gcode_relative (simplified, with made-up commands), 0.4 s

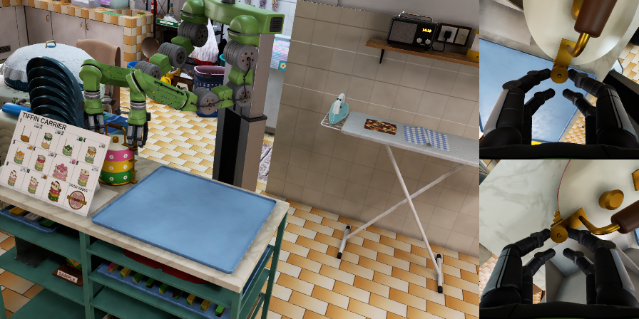R 651 21 1007, 0 0 -100, 2 100 0, 23, tips 18 -19 147, 18 20 147, -18 14 146, -18 -15 146. L 530 179 1006, 0 0 -100, -66 -75 0, 23, tips 19 19 147, 18 -20 147, -18 -14 146, -18 14 146. Base. Camera 1157 1605 1761, -56 -69 -46, -81 58 11

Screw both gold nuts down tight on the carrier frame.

T1 G91 G1 X-5.2 Y-11.0 Z-0.1 A-0.2 B0.0 C-38.8 S5.8
T1 M100 (thumb) -0.1 9.2 -3.6
T1 M100 (index) 0.0 -12.3 -5.2
T1 M100 (middle) 0.0 -10.7 -5.0
T1 M100 (ring) 0.0 11.5 -4.8
T2 G91 G1 X10.2 Y4.7 Z0.3 A0.0 B-0.3 C-37.5 S5.9
T2 M100 (thumb) 0.1 -10.3 -3.7
T2 M100 (index) 0.0 13.8 -6.1
T2 M100 (middle) 0.0 13.3 -6.2
T2 M100 (ring) 0.0 -13.6 -6.3
